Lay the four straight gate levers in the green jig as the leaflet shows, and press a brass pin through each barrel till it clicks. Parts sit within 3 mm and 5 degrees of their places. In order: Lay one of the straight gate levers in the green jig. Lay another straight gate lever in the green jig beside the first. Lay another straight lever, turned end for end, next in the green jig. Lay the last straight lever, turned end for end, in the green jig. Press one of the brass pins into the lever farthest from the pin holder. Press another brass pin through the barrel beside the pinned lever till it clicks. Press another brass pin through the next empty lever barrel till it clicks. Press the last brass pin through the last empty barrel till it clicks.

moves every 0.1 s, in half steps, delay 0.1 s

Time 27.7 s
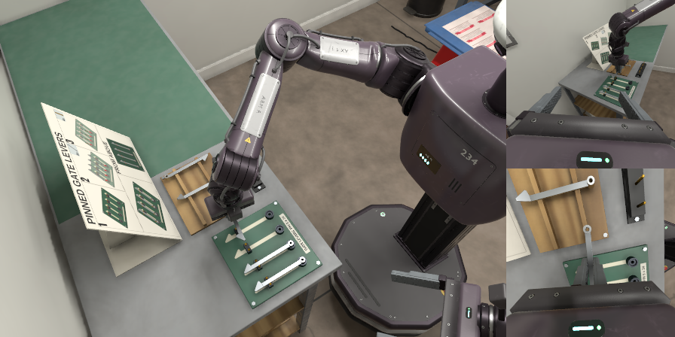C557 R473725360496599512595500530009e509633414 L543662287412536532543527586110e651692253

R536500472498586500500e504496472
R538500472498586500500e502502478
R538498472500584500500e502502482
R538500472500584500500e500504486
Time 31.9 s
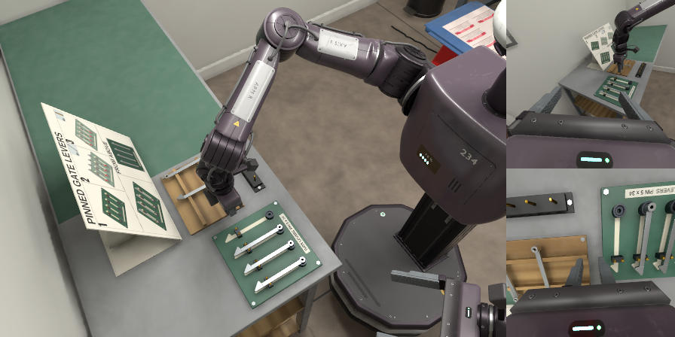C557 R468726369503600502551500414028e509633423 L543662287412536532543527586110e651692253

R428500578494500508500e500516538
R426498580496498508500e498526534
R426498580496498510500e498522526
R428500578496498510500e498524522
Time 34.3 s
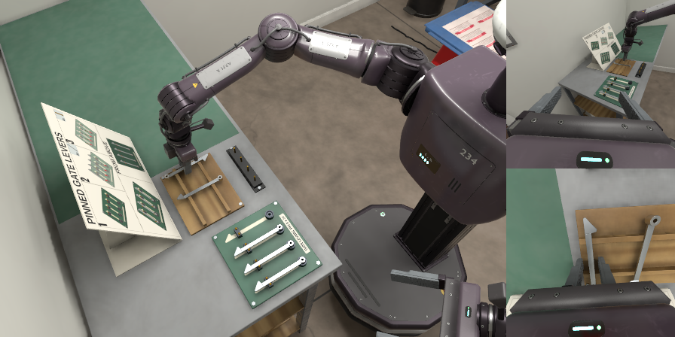C557 R434734406490599494552500415028e508647440 L543662287412536532543527586110e651692253

hold
hold
hold
hold
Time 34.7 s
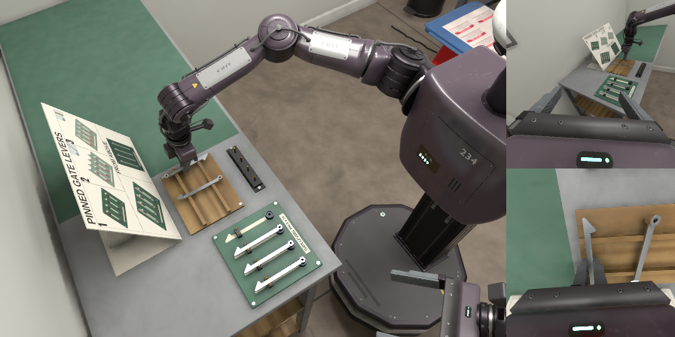C557 R434734406490599494552500415009e508647439 L543662287412536532543527586110e651692253

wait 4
R504496498
hold
hold
hold
R504486500
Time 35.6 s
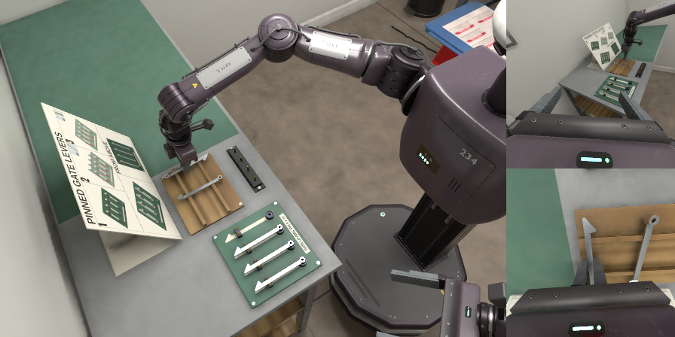C557 R435734406490599494552500415009e508647439 L543662287412536532543527586110e651692253

R504474500500498502500
R508460496500490502500
R514454488500480500500
R528468474500456498500
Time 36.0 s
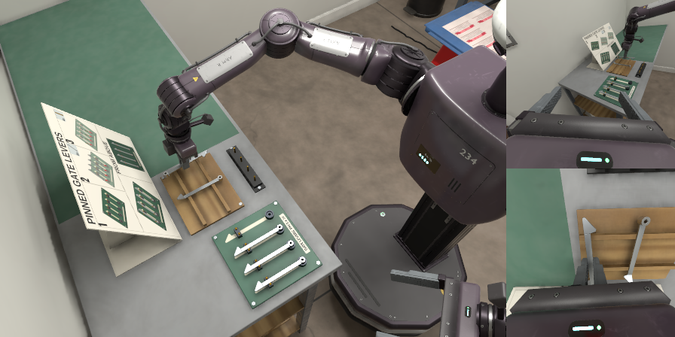C557 R435728405490599493557500418009e509645441 L543662287412536532543527586110e651692253

R538486462500434500500
R546494456500422500500e504482498
R548496452500418500500e502480492
R548498452500416500500e500484486
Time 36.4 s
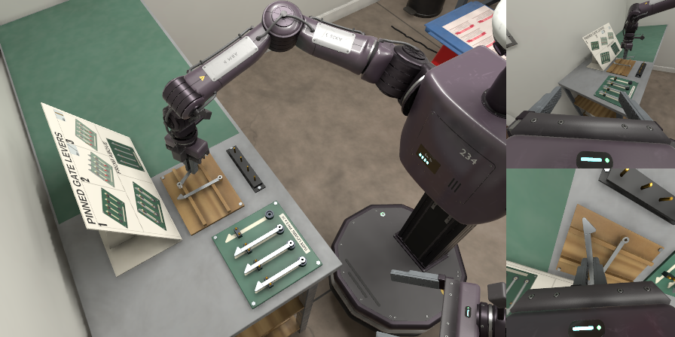C557 R443725397494599490590500456009e510641442 L543662287412536532543527586110e651692253

R548500454500416500500e498486482
R550500454500416500500e498486480
R550498454500418500500e494494478
R548498454500418500500
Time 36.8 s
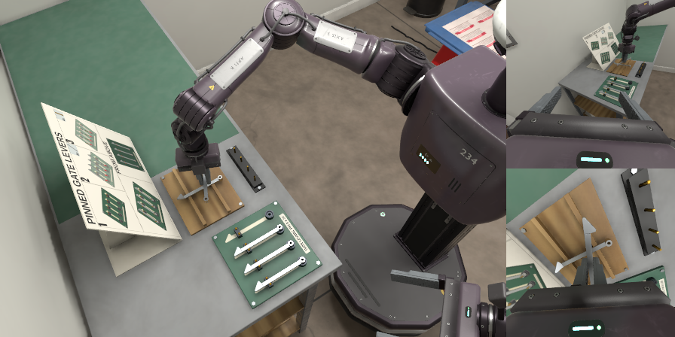C557 R454725386502599489598500518009e511637440 L543662287412536532543527586110e651692253

R548500456500416498500
R548498456500416500500
R548498456500416500500
R548498458500416500500
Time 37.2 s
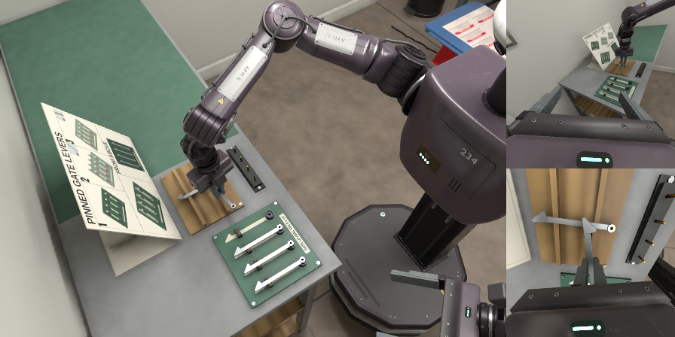C557 R464725376508599492568500573009e510635434 L543662287412536532543527586110e651692253

R546498458498418500500
R546498458498418500500e498490456
R546498458500416500500e500490452
R546500456500416500500e502486448
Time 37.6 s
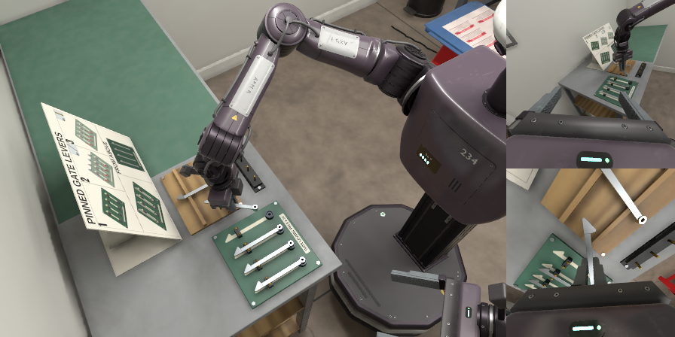C557 R474725366512599498511500599009e510631426 L543662287412536532543527586110e651692253

R544500458500420500500e506482448
R536508466500434500500e502494456
R526516476500450500500e496512470
R514520490498472500500e492518484
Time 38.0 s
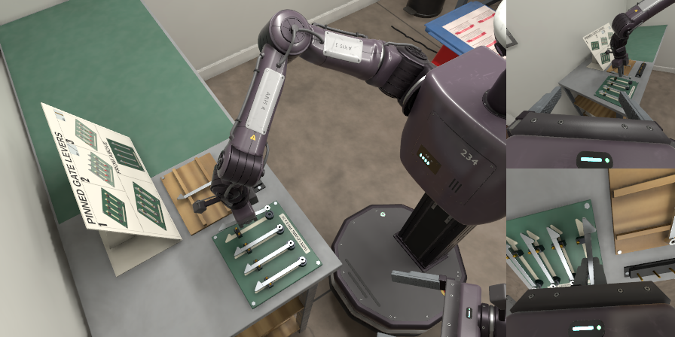C557 R482726358510599505458500591009e510628416 L543662287412536532543527586110e651692253

R506518500e494514492
R502508502e496508494
R502502502500500500500e498506494
hold
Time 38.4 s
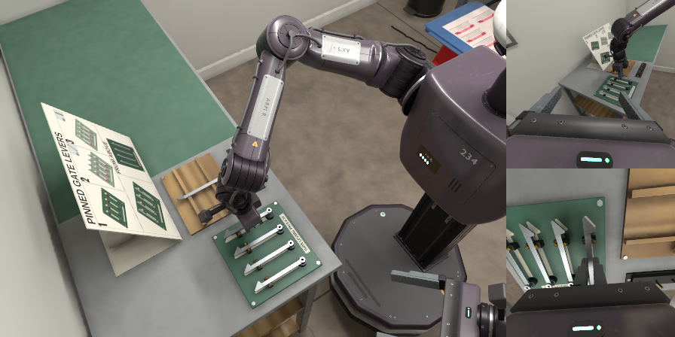C557 R483730357510599506450500587009e509631415 L543662287412536532543527586110e651692253

hold
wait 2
R500498504
hold
R500500504
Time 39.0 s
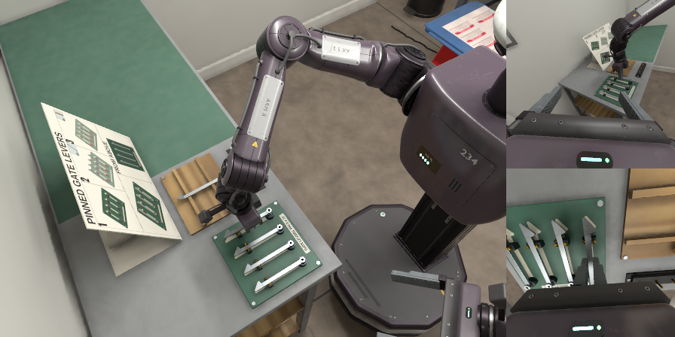C557 R483730357510599506450500587009e509631414 L543662287412536532543527586110e651692253

hold
hold
hold
R502502502
R502508502
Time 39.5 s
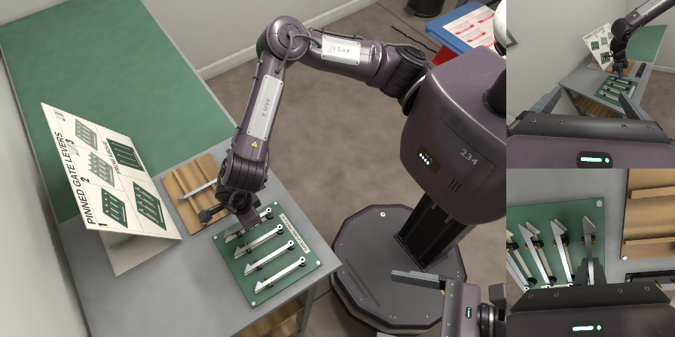C557 R483730357510599506450500587009e509631415 L543662287412536532543527586110e651692253

R502510502
R502510502
R502510502
R502506502500500500515
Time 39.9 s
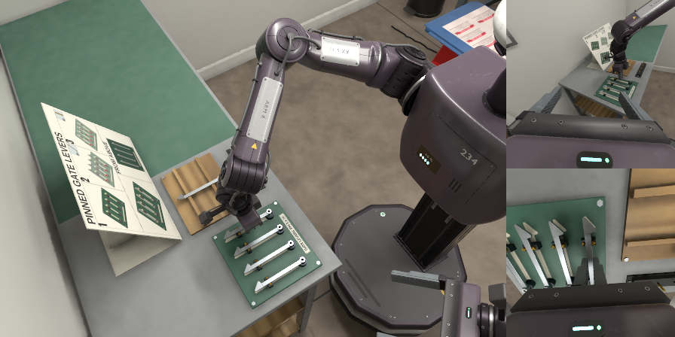C557 R483732357510599506450500587009e509632414 L543662287412536532543527586110e651692253

R502502502
hold
hold
hold
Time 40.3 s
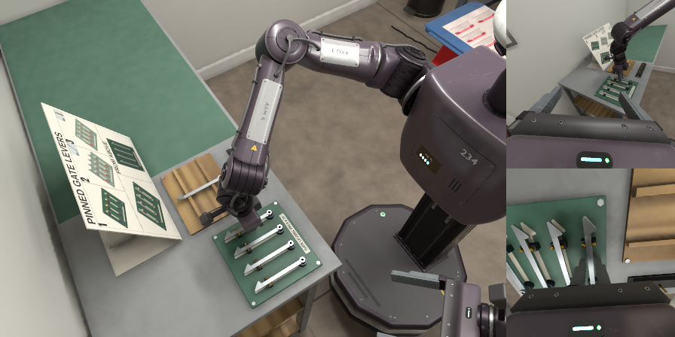C557 R483733357510599506450500587024e509633414 L543662287412536532543527586110e651692253

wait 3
R502484502
R502470504500500502497
R502464514496502508500
R502464528492504514500
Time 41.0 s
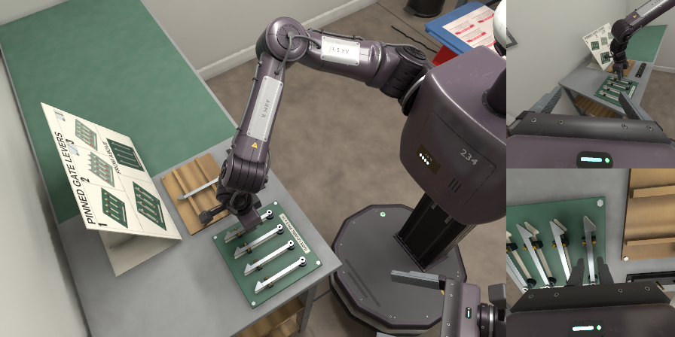C557 R483730357510599506450500587024e509631415 L543662287412536532543527586110e651692253

R504478544486504522500
R506492552484506530500e512512610
R506498556484508532500e516526610
R506496556484508532500e524528604
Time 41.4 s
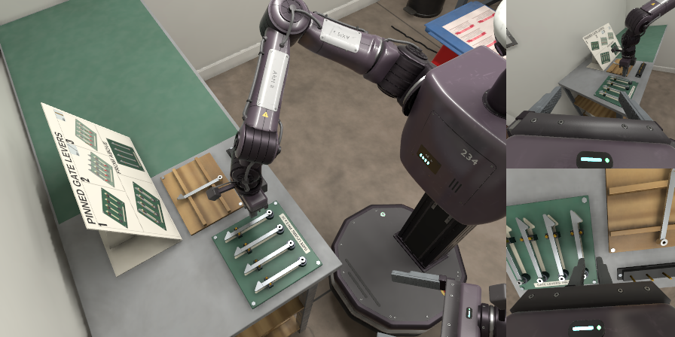C557 R484725365493600497454500589021e512630434 L543662287412536532543527586110e651692253

R506498554484506532500e530542604
R506498554484506534500e536560606
R506496558484506534500e546570600
R504494558486508534500e558568596
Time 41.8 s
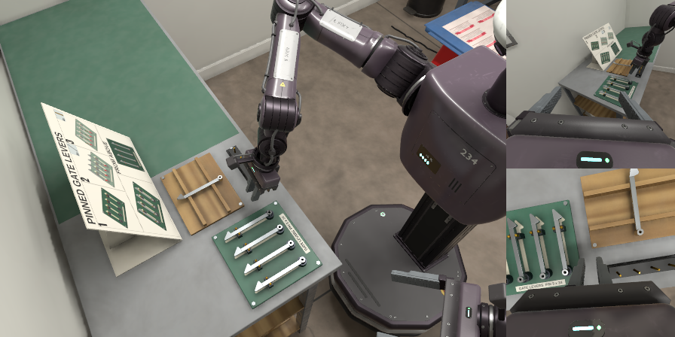C557 R485725377468594485458500591021e519640457 L543662287412536532543527586110e651692253

R506496556486508534500e570572588
R506494552486506532500
R504494542490506524500
R504496530494504516500
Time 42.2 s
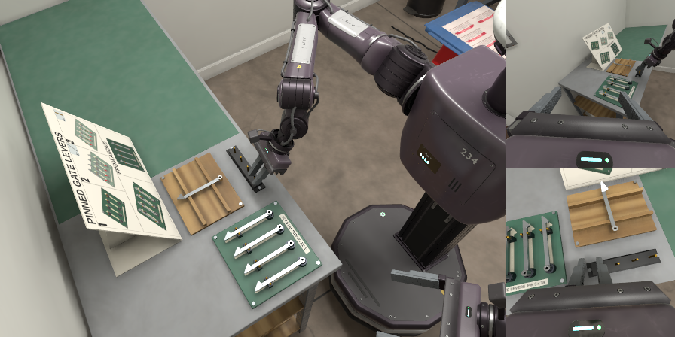C557 R486724389445581478463500593021e535656478 L543662287412536532543527586110e651692253

R502498514498502510500
hold
hold
hold
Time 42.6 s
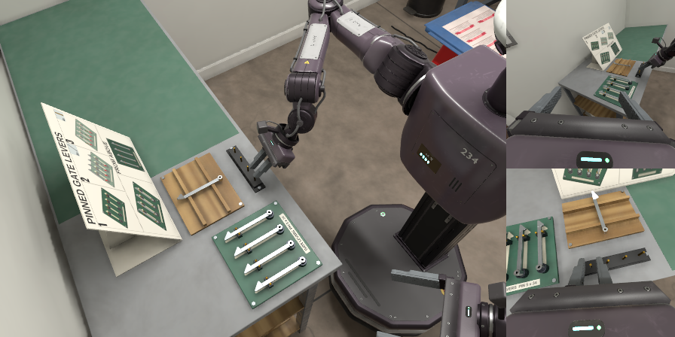C557 R487723393438575477465500594021e543662483 L543662287412536532543527586110e651692253

hold
hold
R498510498
R492520496
R494524498
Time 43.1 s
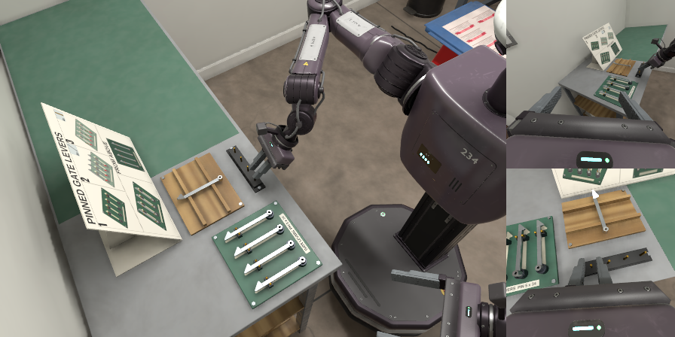C557 R486725393438575477465500594021e542661483 L543662287412536532543527586110e651692253

R498520500
R502510500
R502502500
hold
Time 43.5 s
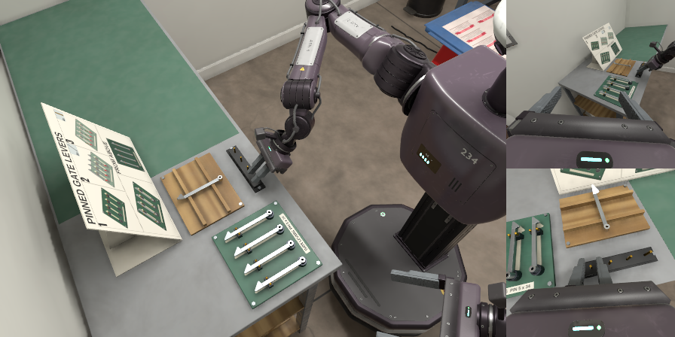C557 R485728392438575477465500594021e541661482 L543662287412536532543527586110e651692253

R502498502500500500479
hold
hold
hold
hold
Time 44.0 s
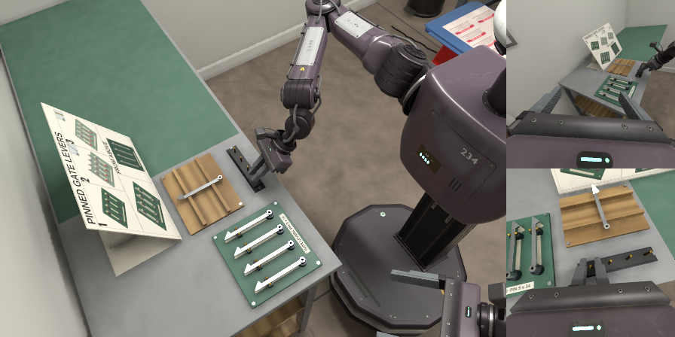C557 R485729392438575477465500594007e542661482 L543662287412536532543527586110e651692253

hold
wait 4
R502500498
hold
hold
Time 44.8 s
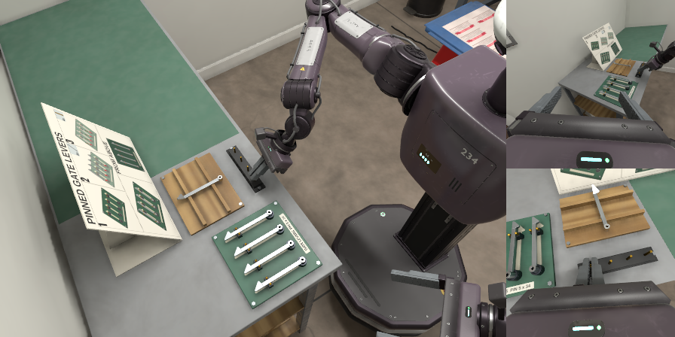C557 R485728392438575477465500594004e541661482 L543662287412536532543527586110e651692253

R502494500
R502486500
R502468496
R506456490500498500500
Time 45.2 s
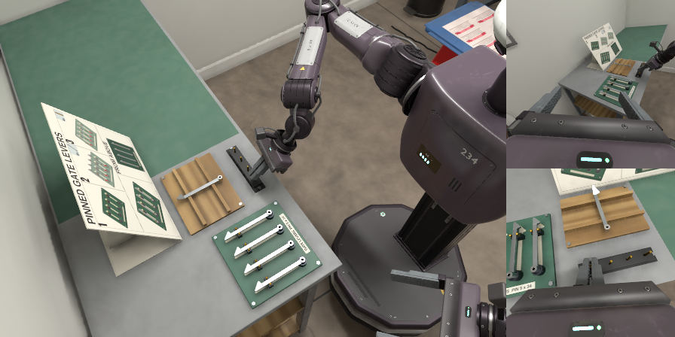C557 R485727392438575477465500594004e541661482 L543662287412536532543527586110e651692253

R516458468500494500500
R530468444500490500500
R540482420500484500500
R546494404500482500500
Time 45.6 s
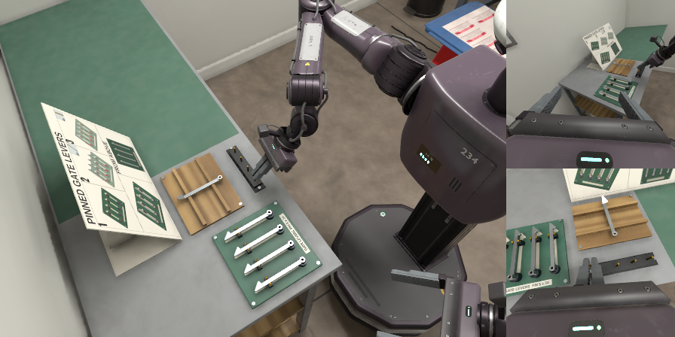C557 R489719385439575474461500592003e534655477 L543662287412536532543528586110e651692253

R548500398500482500500
R550500398500480500500
R550498400500480500500
R550498400498480500500
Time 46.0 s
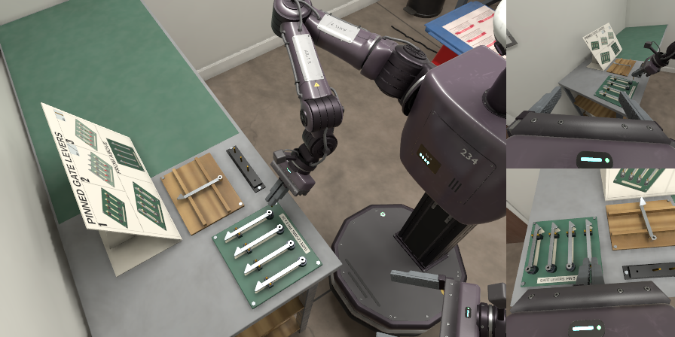C557 R498719363444575466448499586003e515644454 L543662287412536532543527586110e651692253

R550500400498480500500
R548500402500480500500
R546500410500482500500e488486398
R540502422500484500500
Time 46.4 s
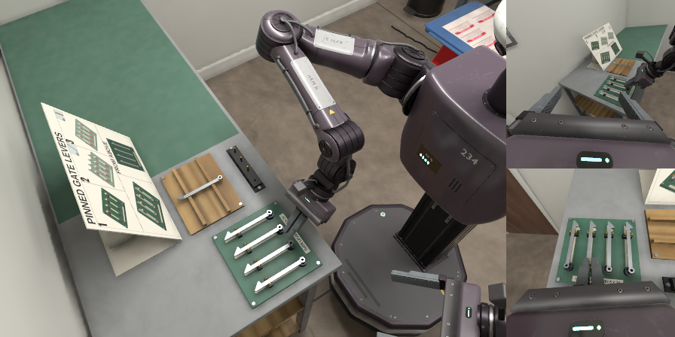C557 R509719341449575458436500577003e507639429 L543662287412536532543527586110e651692253

R528506452500490500500
R514508480498496500500
R504504496498498500500
R500500502
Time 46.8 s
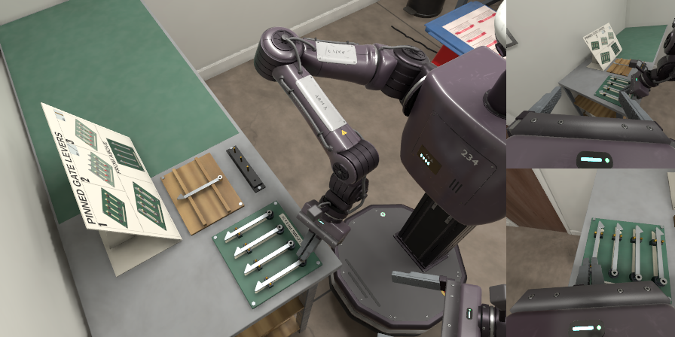C557 R515720329453575455430499572003e507639415 L543662287412536532543527586110e651692253

hold
hold
hold
hold
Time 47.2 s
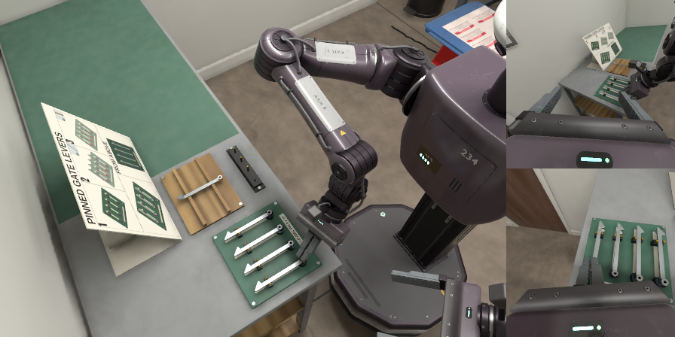C557 R515721329453575454430500572003e507639416 L543662287412536532543527586110e651692253

R500498504
hold
hold
hold
R502502504
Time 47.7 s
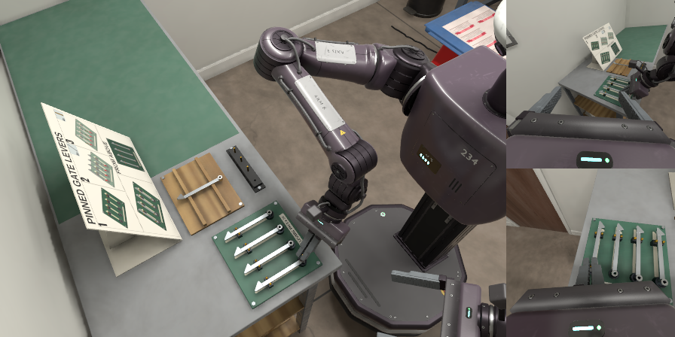C557 R515720329453575454430500572003e507639416 L543662287412536532543527586110e651692253

R502506504
R502508502
R500508502
R500510502
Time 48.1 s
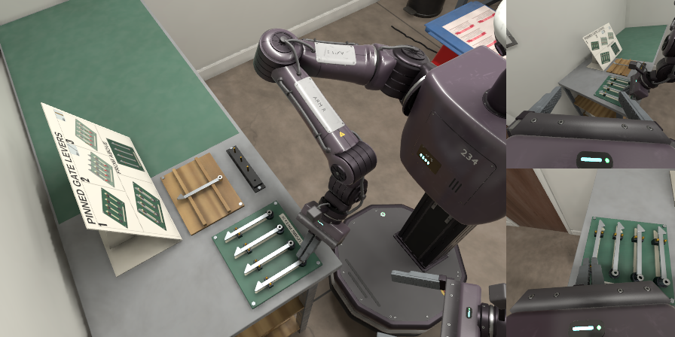C557 R515722329453575454430500572003e506640416 L543662287412536532543527586110e651692253

R502512504
R500500502500500500500
R500490500
R502492502
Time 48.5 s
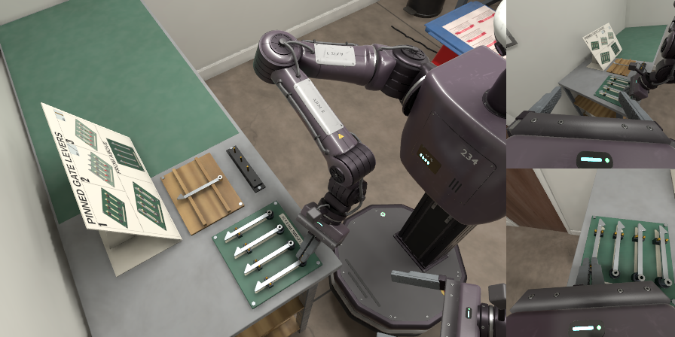C557 R515722329453575454430500572004e506641415 L543662287412536532543527586110e651692253

hold
hold
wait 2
R502502502500500498500
R502506502
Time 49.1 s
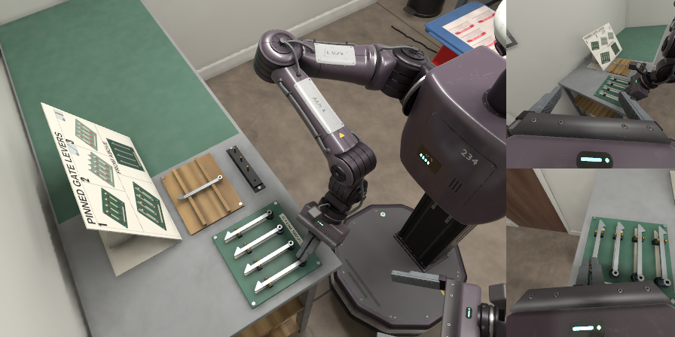C557 R515722329453575454430500572004e506640416 L543662287412536532543527586110e651692253

R502512502
R502516502
R500514502
R502510502
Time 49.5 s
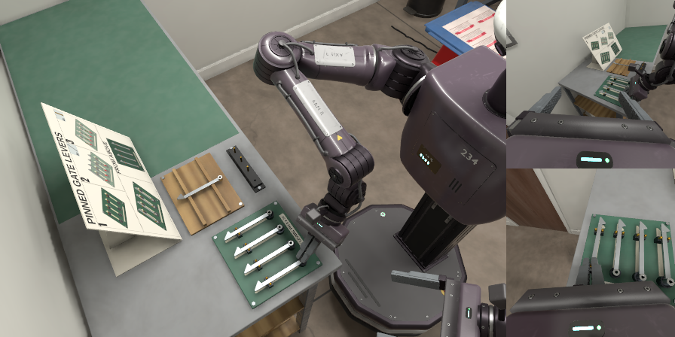C557 R515725329453576454430500572004e506641415 L543662287412536532543527586110e651692253

R502508502
R502508502
R502514502
R500500502500500500500
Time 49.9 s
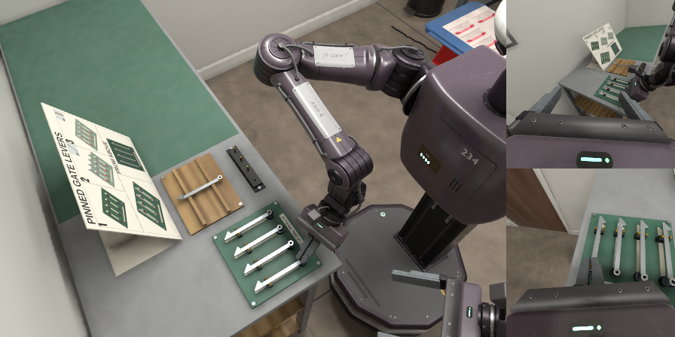C557 R515726329453575454430500572004e506643415 L543662287412536532543528586110e651692253

hold
hold
R502496502
hold
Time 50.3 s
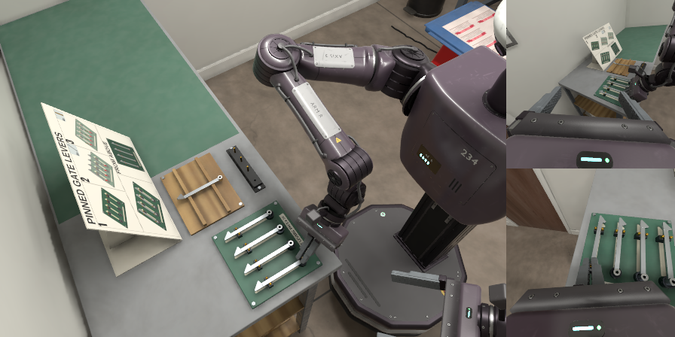C557 R515726329453575454430500572004e506643415 L543662287412536532543527586110e651692253

hold
hold
R502502502
R502506502
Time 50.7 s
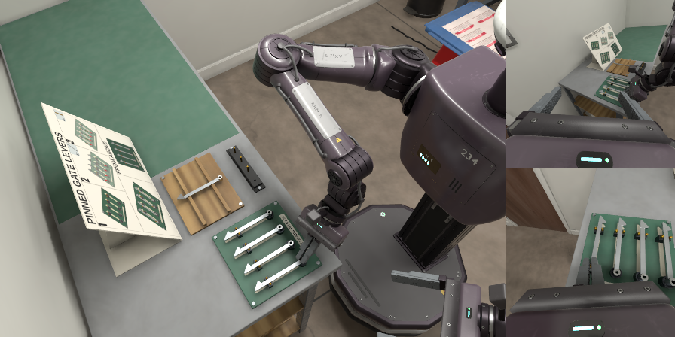C557 R515726329453575454430500572004e506643415 L543662287412536532543527586110e651692253

R502510502
R502512502
R502512502500500498500
R502512502
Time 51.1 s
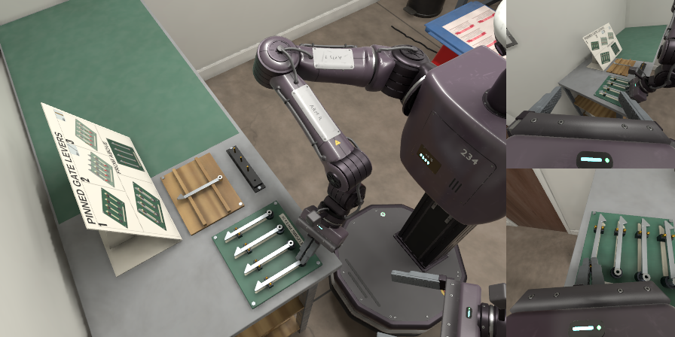C557 R515728329452575454430500572004e505644415 L543662287412536532543527586110e651692253

R502518502
R502500502
R502496502502500498500
hold
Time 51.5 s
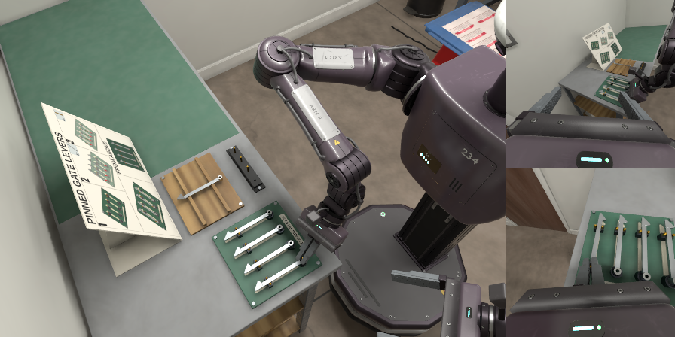C557 R515728329453575454430500572004e505644415 L543662287412536532543527586110e651692253

hold
hold
hold
R502498500500500500518
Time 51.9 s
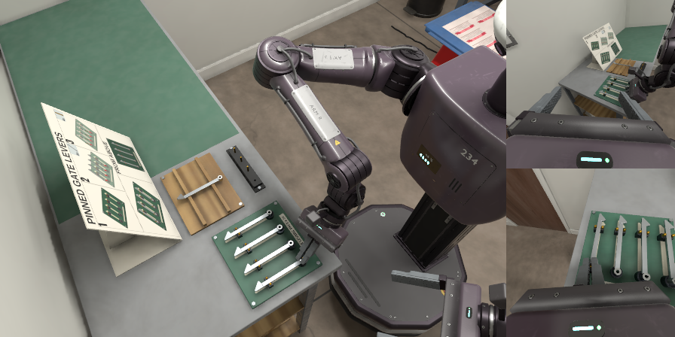C557 R515728329453575454430500572004e505644415 L543662287412536532543527586110e651692253

hold
hold
hold
hold
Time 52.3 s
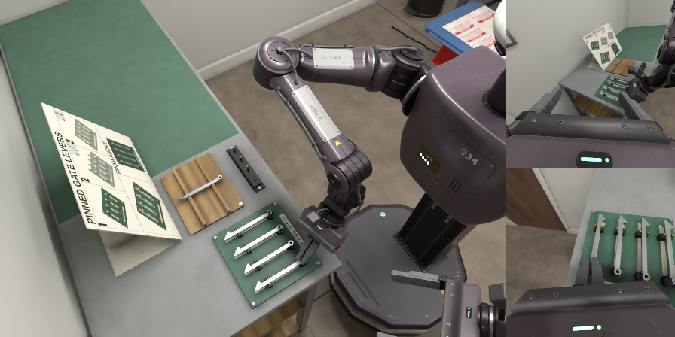C557 R515728329453576455430499572005e505644414 L543662287412536532543527586110e651692253

hold
hold
hold
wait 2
R498490510
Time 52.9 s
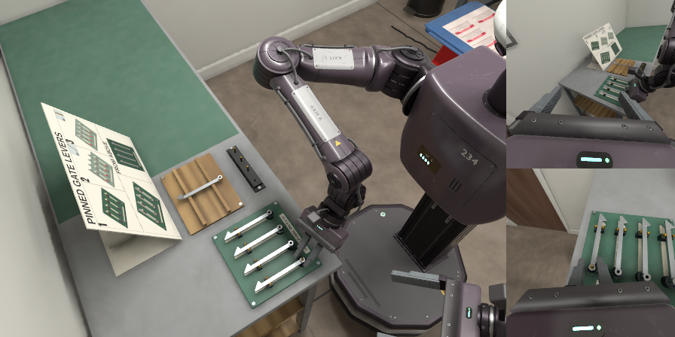C557 R515728329453575454430500572022e505644414 L543662287412536532543527586110e651692253

R494480520500502500500
R480480546500508500500
R468484574498514500500
R458490594498518500500
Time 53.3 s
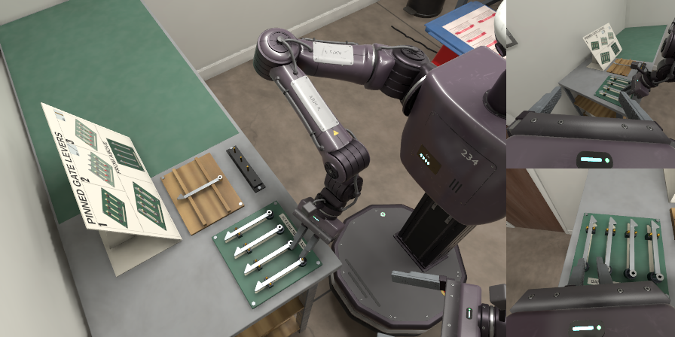C557 R512724336451576456433500575022e506643420 L543662287412536532543527586110e651692253

R454496604500520500500e522506612
R454498604500520500500e534512618
R454498602500518500500e546524622
R454500604500518500500e558534622
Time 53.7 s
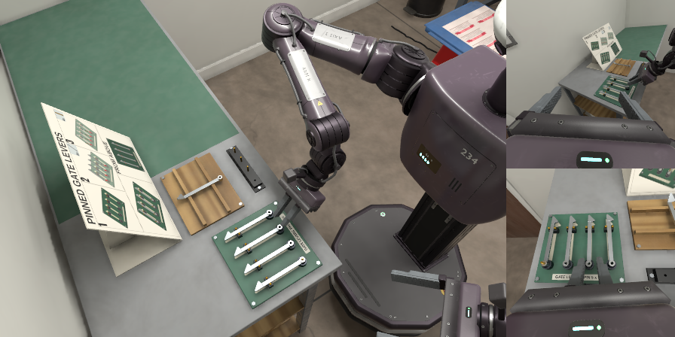C557 R502723358445575463445501583022e511644445 L543662287412536532543527586110e651692253

R454498604500520502500
R454498606500520502500
R454500606500520500500
R454500604500520500500
